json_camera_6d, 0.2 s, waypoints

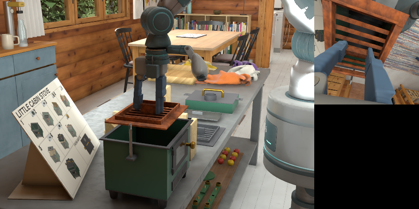R 0 12 1129, 0 96 29, 94 10 -34, 50. Base. Camera 590, 0 -96 -29
{"arm": {"position": [0.000, 0.012, 1.129], "rotation": [0.350, -0.270, 0.897, 0.937, 0.097, -0.336], "gripper": 0.050}, "base": [0.000, 0.000, 0.000]}

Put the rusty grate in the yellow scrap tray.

{"arm": {"position": [-0.002, -0.039, 1.147], "rotation": [0.350, -0.267, 0.898, 0.937, 0.108, -0.333], "gripper": 0.040}, "base": [0.000, 0.000, 0.000]}
